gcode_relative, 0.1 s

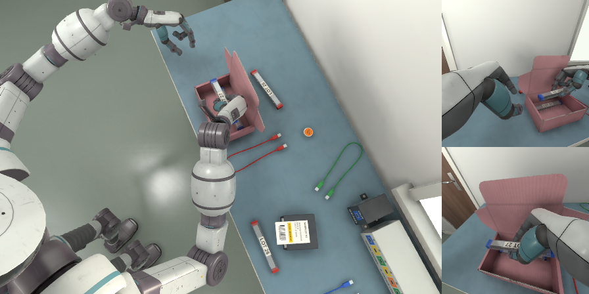R 754 15 936, 18 60 -78, 93 -37 -7, 9, tips 24 37 153, 24 77 155, 9 56 78. L 784 247 991, -1 -66 -75, -89 35 -29, 17, tips 22 -32 153, 23 -84 155, 9 -54 92. Base. Camera 395 -311 2123, 18 17 -97, 70 -71 1

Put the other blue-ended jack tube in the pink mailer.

T1 G91 G1 X0.4 Y0.6 Z-0.6 A0.0 B0.0 C0.0 S0.0
T2 G91 G1 X0.0 Y0.0 Z0.0 A0.0 B0.0 C0.0 S17.0
